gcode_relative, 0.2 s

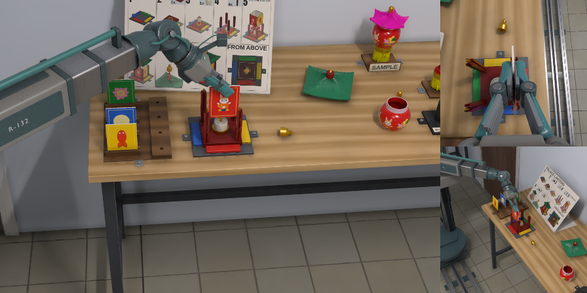R 675 379 188, 69 0 -72, 0 -100 0, 1. Base. Camera 458 -1062 1284, 11 74 -66, 99 -11 3

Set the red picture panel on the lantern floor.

G91 G1 X0.0 Y-0.2 Z-29.0 A0.0 B0.0 C0.0 S0.1
